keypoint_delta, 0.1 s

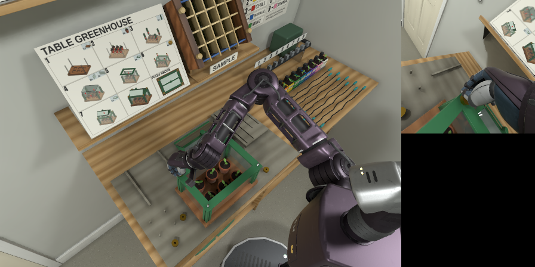R -67 752 395, 0 100 -1, -87 0 49, 0, tips 21 43 99, 20 47 105, 4 51 105, -8 36 47, -18 35 43. Base. Camera 926, 1 80 60, 100 -2 0

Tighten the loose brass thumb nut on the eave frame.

R504487499508499497494499505t492483505i501508500m501506499r500497505l501498504 B500500500
